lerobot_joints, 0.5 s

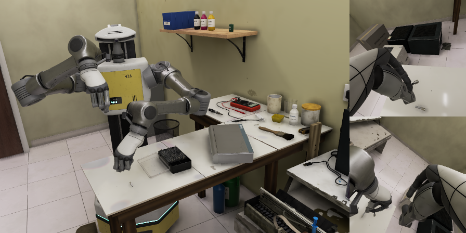R joints 88 43 -48 98 69 -92 51, 704 -67 319, 0 0 -100, 95 30 0, 8, tips 17 33 122, 18 69 123, 7 47 79, -11 44 69. L joints 73 32 -57 88 71 -66 35, 720 -30 87, -19 -14 -97, -80 59 6, 0, tips 19 -44 122, 20 -58 123, 7 -48 70, -11 -45 62. Torso joints 523. Base. Camera 1689 16 649, -92 15 -36, 19 98 -6
{"right_j1.pos": 88.3, "right_j2.pos": 43.1, "right_j3.pos": -48.2, "right_j4.pos": 97.8, "right_j5.pos": 69.1, "right_j6.pos": -92.3, "right_j7.pos": 51.0, "right_grip.pos": 8, "right_thumb_x.pos": 16.8, "right_thumb_y.pos": 33.3, "right_thumb_z.pos": 122.1, "right_index_x.pos": 18.5, "right_index_y.pos": 69.0, "right_index_z.pos": 123.4, "right_middle_x.pos": 7.2, "right_middle_y.pos": 46.8, "right_middle_z.pos": 78.7, "right_ring_x.pos": -11.0, "right_ring_y.pos": 44.2, "right_ring_z.pos": 68.6, "left_j1.pos": 72.9, "left_j2.pos": 32.4, "left_j3.pos": -57.0, "left_j4.pos": 88.1, "left_j5.pos": 70.9, "left_j6.pos": -66.1, "left_j7.pos": 34.9, "left_grip.pos": 0, "left_thumb_x.pos": 18.6, "left_thumb_y.pos": -44.0, "left_thumb_z.pos": 122.3, "left_index_x.pos": 19.6, "left_index_y.pos": -57.8, "left_index_z.pos": 123.3, "left_middle_x.pos": 7.0, "left_middle_y.pos": -48.0, "left_middle_z.pos": 70.0, "left_ring_x.pos": -10.9, "left_ring_y.pos": -45.5, "left_ring_z.pos": 61.8, "t1.pos": 523.4, "forward.pos": 0.0, "left.pos": 0.0, "turn_left.pos": 0.0}

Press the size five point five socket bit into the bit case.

{"right_j1.pos": 92.9, "right_j2.pos": 33.0, "right_j3.pos": -50.2, "right_j4.pos": 96.5, "right_j5.pos": 67.9, "right_j6.pos": -93.6, "right_j7.pos": 56.1, "right_grip.pos": 6, "right_thumb_x.pos": 16.9, "right_thumb_y.pos": 34.9, "right_thumb_z.pos": 122.1, "right_index_x.pos": 18.5, "right_index_y.pos": 67.0, "right_index_z.pos": 123.6, "right_middle_x.pos": 6.2, "right_middle_y.pos": 47.1, "right_middle_z.pos": 79.9, "right_ring_x.pos": -11.0, "right_ring_y.pos": 43.7, "right_ring_z.pos": 70.4, "left_j1.pos": 63.4, "left_j2.pos": 46.5, "left_j3.pos": -46.8, "left_j4.pos": 110.4, "left_j5.pos": 75.2, "left_j6.pos": -68.3, "left_j7.pos": 65.8, "left_grip.pos": 0, "left_thumb_x.pos": 19.0, "left_thumb_y.pos": -48.3, "left_thumb_z.pos": 120.7, "left_index_x.pos": 20.4, "left_index_y.pos": -53.2, "left_index_z.pos": 121.2, "left_middle_x.pos": 6.9, "left_middle_y.pos": -47.5, "left_middle_z.pos": 70.2, "left_ring_x.pos": -10.9, "left_ring_y.pos": -45.1, "left_ring_z.pos": 62.2, "t1.pos": 523.9, "forward.pos": -0.1, "left.pos": 0.0, "turn_left.pos": 0.0}
